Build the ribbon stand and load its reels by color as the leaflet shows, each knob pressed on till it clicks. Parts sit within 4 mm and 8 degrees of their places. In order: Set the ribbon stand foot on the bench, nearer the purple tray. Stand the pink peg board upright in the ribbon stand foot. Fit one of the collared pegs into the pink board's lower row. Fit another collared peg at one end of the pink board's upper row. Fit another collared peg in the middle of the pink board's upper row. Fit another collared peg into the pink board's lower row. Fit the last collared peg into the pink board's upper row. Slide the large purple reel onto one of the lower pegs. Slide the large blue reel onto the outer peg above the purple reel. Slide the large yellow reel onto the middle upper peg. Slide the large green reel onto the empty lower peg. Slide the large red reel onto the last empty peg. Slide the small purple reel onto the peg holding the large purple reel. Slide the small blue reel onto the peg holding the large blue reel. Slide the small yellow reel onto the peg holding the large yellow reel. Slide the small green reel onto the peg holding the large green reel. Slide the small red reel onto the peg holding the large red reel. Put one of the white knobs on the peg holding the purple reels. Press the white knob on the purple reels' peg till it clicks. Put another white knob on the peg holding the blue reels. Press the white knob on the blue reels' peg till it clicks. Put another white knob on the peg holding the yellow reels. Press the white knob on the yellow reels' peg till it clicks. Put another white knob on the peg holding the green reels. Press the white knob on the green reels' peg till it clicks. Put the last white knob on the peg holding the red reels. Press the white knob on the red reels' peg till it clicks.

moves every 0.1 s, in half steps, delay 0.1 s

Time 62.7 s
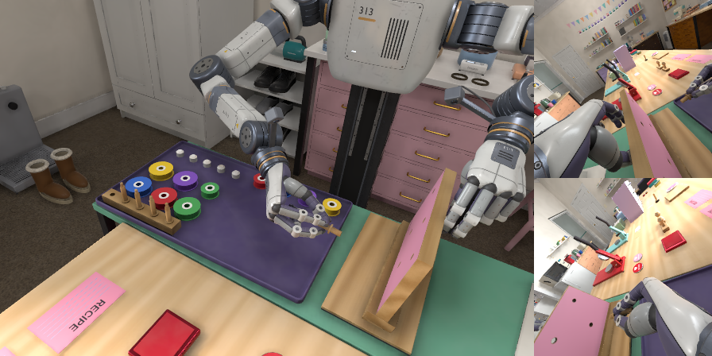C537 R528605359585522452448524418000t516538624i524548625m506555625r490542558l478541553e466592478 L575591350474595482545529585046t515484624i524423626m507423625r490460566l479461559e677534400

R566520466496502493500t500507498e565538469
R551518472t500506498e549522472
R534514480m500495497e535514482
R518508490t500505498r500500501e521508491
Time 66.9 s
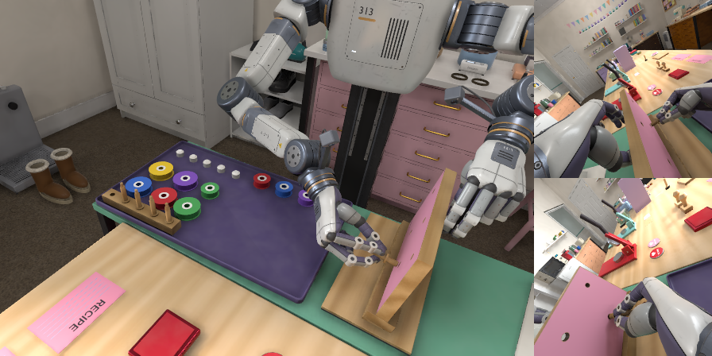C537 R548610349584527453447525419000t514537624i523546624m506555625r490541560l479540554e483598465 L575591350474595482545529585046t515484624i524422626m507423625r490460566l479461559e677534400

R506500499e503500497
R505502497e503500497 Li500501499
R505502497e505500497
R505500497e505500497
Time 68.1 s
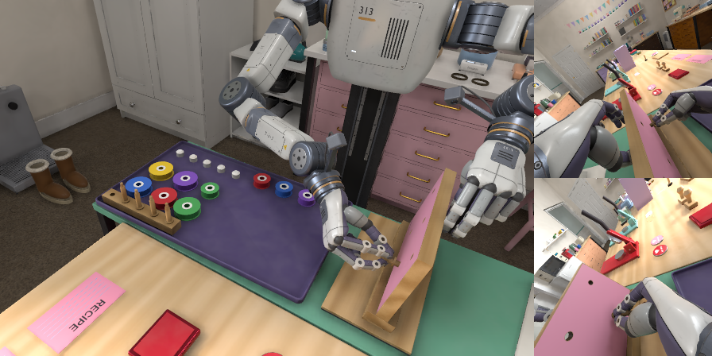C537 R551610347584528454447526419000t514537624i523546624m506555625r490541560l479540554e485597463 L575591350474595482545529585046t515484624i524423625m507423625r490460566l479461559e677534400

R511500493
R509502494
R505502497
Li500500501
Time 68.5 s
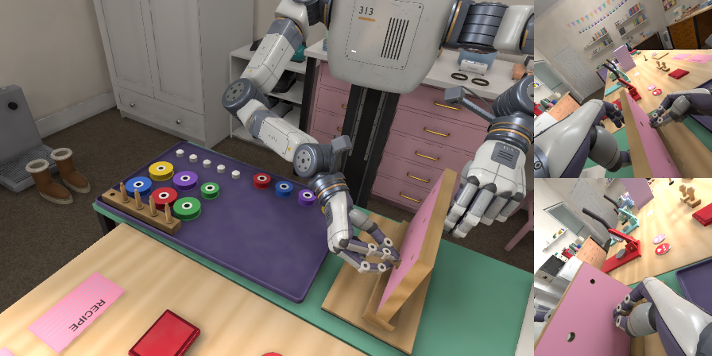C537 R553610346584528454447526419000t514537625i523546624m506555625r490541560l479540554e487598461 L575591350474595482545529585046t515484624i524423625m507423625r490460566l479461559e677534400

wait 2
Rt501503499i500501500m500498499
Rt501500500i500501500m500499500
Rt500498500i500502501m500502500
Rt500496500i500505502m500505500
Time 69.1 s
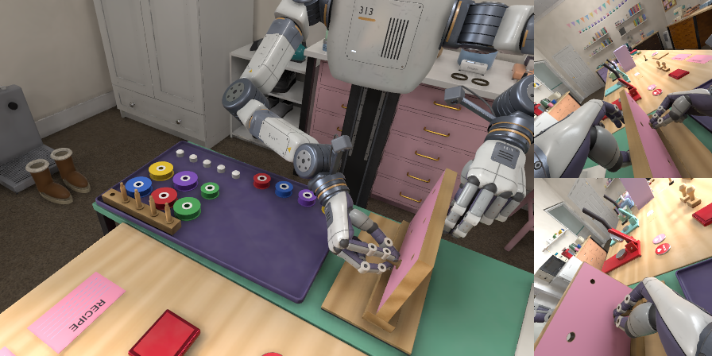C537 R553610346584528454447526419000t514536625i523545624m506555625r490541560l479540554e487598461 L575591350474595482545529585046t515484624i523422626m507423625r490460566l479461559e677534400

Rt500491500i500515502m500511500r500500502l500500501 Li500500499
Rt501480500i500535499m500524499r500499503l500499502
Rt501484499i500535497m500521499r500498503l500499503
Rt501489500i500528497m500511500r500499503 Li501500500
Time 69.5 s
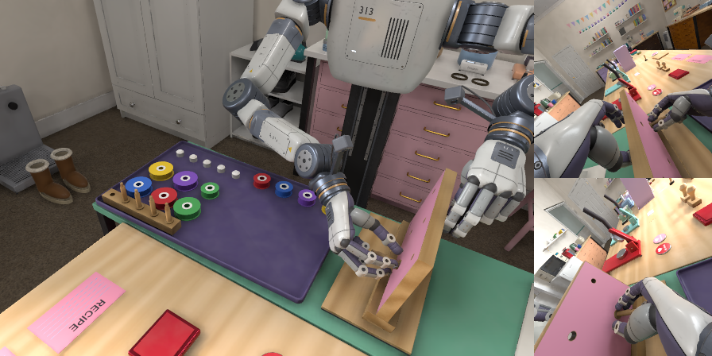C537 R553610346584528454447526419032t514523625i523567626m506572625r490541562l478539556e488598461 L575591350474595482545529585046t515484624i523423625m507423625r490460566l479461559e677534400

Ri501505500m500500501
Rt500499500i501496502m500497501r500500502l501500502
R489498507i501493502r500500502
R471494517
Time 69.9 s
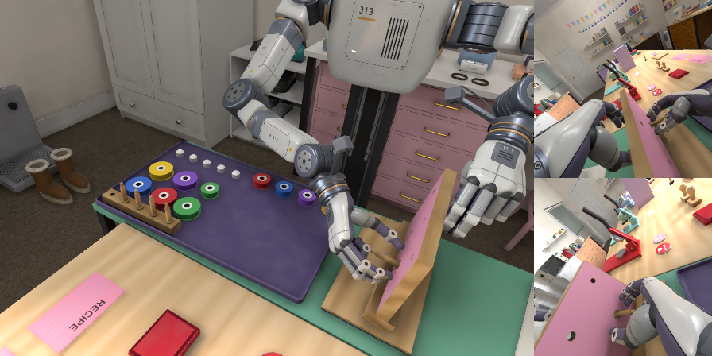C537 R553610346584528454447526419047t515517624i524580625m506577626r490540565l479539558e488598461 L575591350474595482545529585046t515484624i524423625m507423625r490460566l479461559e677534400

R449492528l500500501
R434490536501500504500e436480535
R421490539503498512500 Li500501500
R410488537506496519500
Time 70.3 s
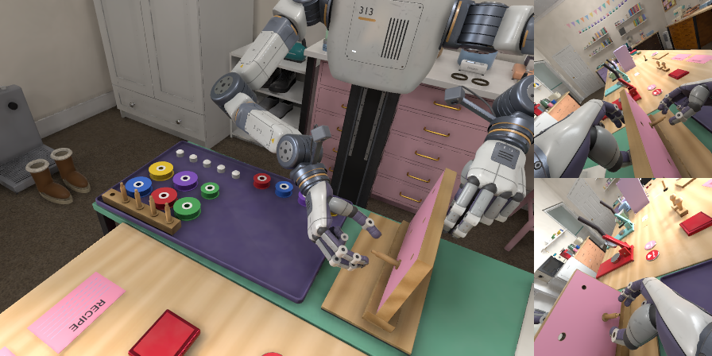C537 R542609352584530454446525419045t515517624i524577625m506577626r490540566l479539559e479596467 L575591350474595482545529585046t515484624i524423625m507423625r490460566l479461559e677534400

R403488535510494524500
R401488533513492528500
R399488534513492530500e435424529
R397488534512494532500e444428532
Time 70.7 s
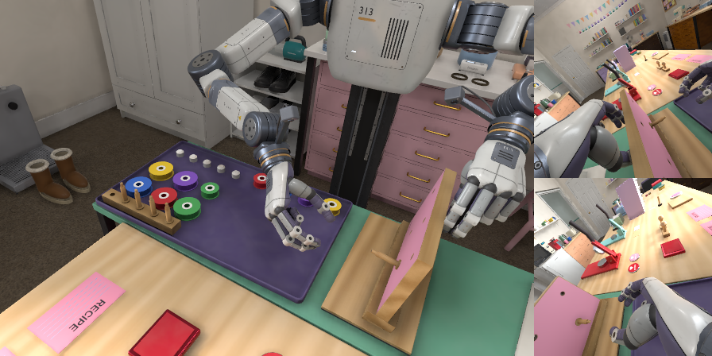C537 R522607360578547460446521419045t515517624i524577625m506577626r490540566l479539559e464584473 L575591350474595482545529585046t515484624i524423625m507423625r490460566l479461559e677534400

R399490534512494532500e452436534
R399490534513492530500
R399490534513492530500 Li499500500
R401490533512494532500
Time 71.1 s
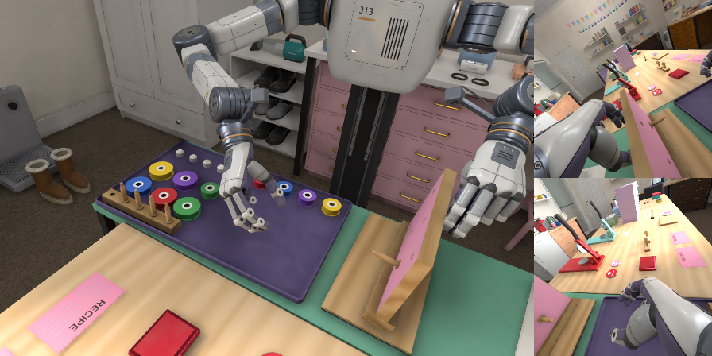C537 R501606367567567468445516418045t515517624i524577625m506577626r490540566l479539559e454571480 L575591350474595482545529585046t515484624i524423625m507423625r490460566l479461559e677534400

R403490533512494532500
R403490533511494530500e479458525 Li500499500
R401492533513494530500e482462527
R401492533513494530500e486472526
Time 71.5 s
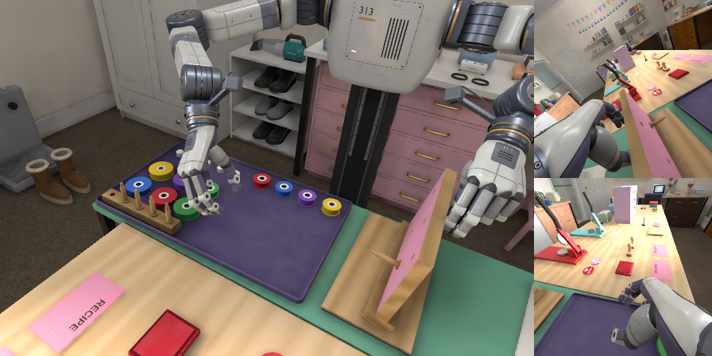C537 R479605374552582477446510417045t515517624i524577625m506577626r490540566l479539559e448563487 L575591350474595482545529585046t515484624i523423625m507423625r490460566l479461559e677534400

R403492533511494530500e487474526 Li501499501
R399490534512494532500
R401492533514494532500
R403492533514494532500
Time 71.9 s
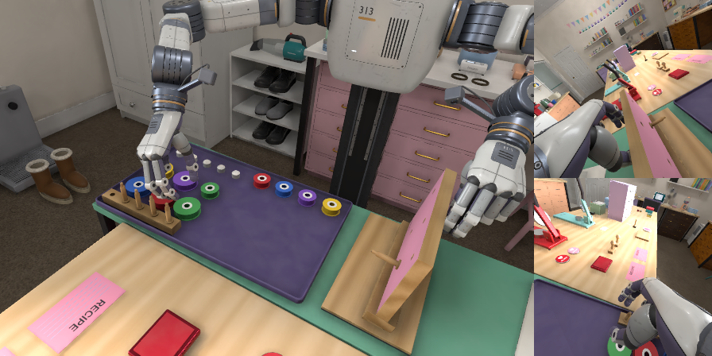C537 R458603382533593486447506415045t515517624i524577625m506577626r490540566l479539559e446557492 L575591350474595482545529585047t515484624i524422626m507423625r490460566l479461559e677534400

R403492533512494532500
R401494533512494532500 Li501501499
R407502532511494530500
R417516530510494526500e496492509
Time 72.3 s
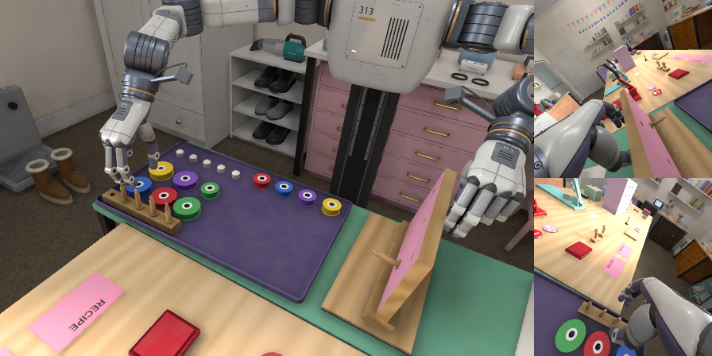C537 R437602389512599495450502413045t515517624i524577625m506577626r490540566l479539559e444554495 L575591350474595482545529585046t515484624i524423626m507423625r490460566l479461559e677534400

R439530522506496519500e497500507
R469534509502498510500e500508500
R490528502501500504500e500504502
Re500500500
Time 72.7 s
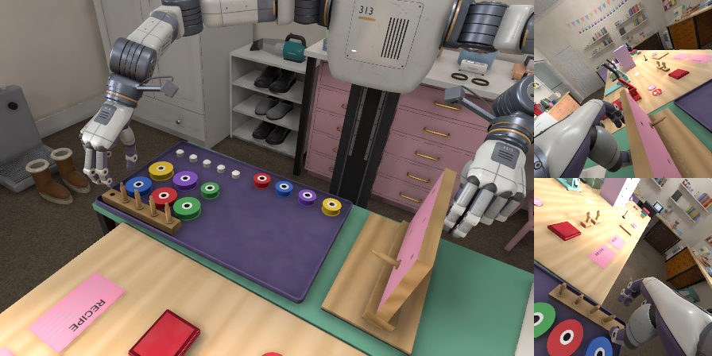C537 R426608393501600500453500412045t515517624i524577625m506577626r490540566l479539559e444554497 L575591350474595482545529585046t515484624i524423625m507423625r490460566l479461559e677534400

R500502500 Li499500500
hold
hold
hold
hold
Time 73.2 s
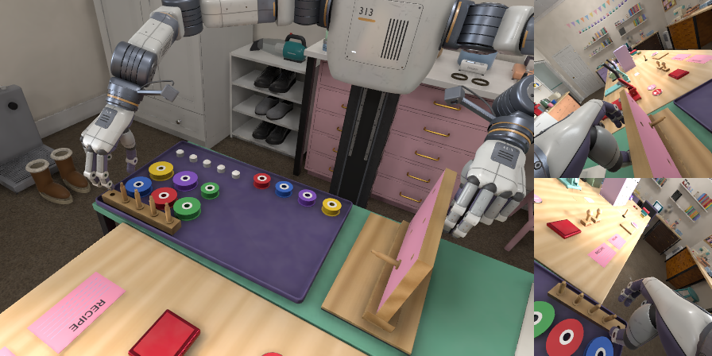C537 R426609393500600500452500412045t515517624i524577625m506577626r490540566l479539559e444554497 L575591350474595482545529585046t515484624i523423625m507423625r490460566l479461559e677534400

hold
R500516500t500504500i500495500m500494500
R500530502
R500538502t500504500i500495500 Li501500500
R498534500t500504500i500496500m500494500
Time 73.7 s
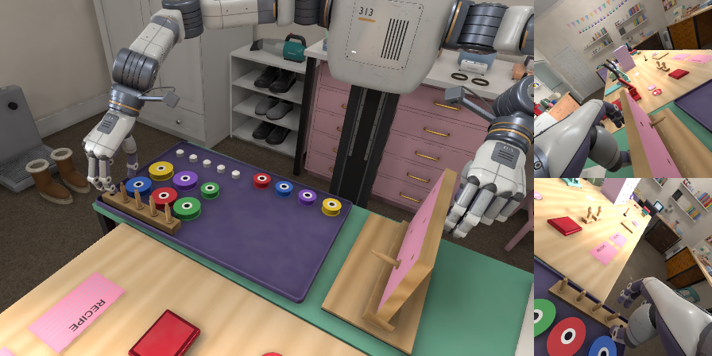C537 R426613393500600500452500412037t515520624i524573625m506572626r490540566l479539559e444555497 L575591350474595482545529585046t515484624i523423625m507423625r490460566l479461559e677534400

R500530500t500504500i500496500m500495500 Li501500501
R500526500i500496500m500494500
R500524500t500504500i500496500m500494500
R500522500t500504500i500496500m500494500
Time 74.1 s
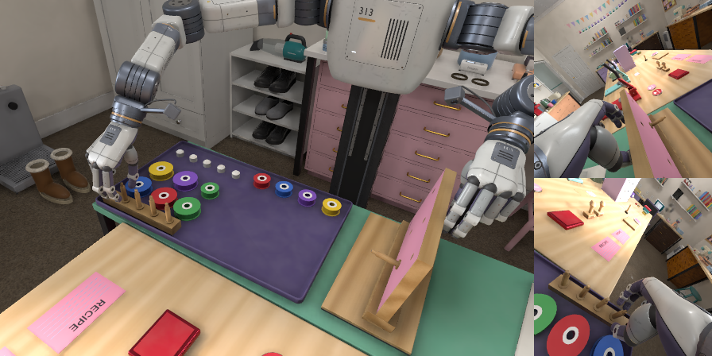C537 R426619393500600500452500412028t515524624i524568625m506566626r490540566l479539559e444558496 L575591350474595482545529585046t515484624i524423626m507423625r490460566l479461559e677534400

Rt500504500i500496500m500494500
Rt500504500i500496500m500494499
Rt500504500i500495500m500494499 Li500500499
Rt500504500i500495500m500495500
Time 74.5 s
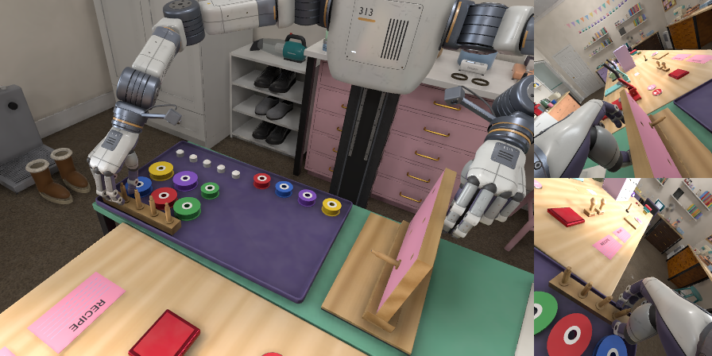C537 R426621393500600500452500412017t515528624i524563625m506558625r490540566l479539559e445559496 L575591350474595482545529585046t515484624i524423626m507423625r490460566l479461559e677534400

Rt500504500i500495500m500496500
Rt500505500i500495500m500496500
Rt500505500i500495500m500496500
R500498500t500505500i500495500
